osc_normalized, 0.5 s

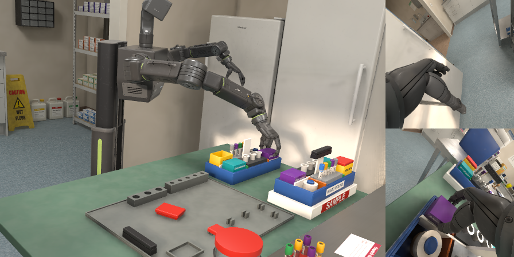R 653 -274 70, 0 -1 -100, 81 -59 1, 51, tips 13 8 105, 20 71 105, 5 71 106, -8 36 47, -18 35 42. L 456 359 229, 0 0 -100, -100 0 0, 81, tips 13 10 103, 18 -89 104, 3 -90 105, -11 -90 102, -24 -88 86. Base. Camera 551 -1818 552, -13 96 -27, 98 16 9

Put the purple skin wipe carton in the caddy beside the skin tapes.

[0.001, 0.002, -0.004, 0.000, 0.000, 0.000, -0.59, -0.001, -0.045, 0.000, 0.001, 0.035, 0.000, 0.000, 0.040, 0.000, 0.001, -0.003, 0.019, -0.002, -0.006, 0.016, 0.000, 0.000, 0.000, 0.000, 0.000, 0.000, -1.00, 0.000, 0.000, 0.000, 0.000, 0.000, 0.000, 0.000, 0.000, 0.000, 0.000, 0.000, 0.000, 0.000, 0.000, 0.000, 0.000, 0.000, 0.000]
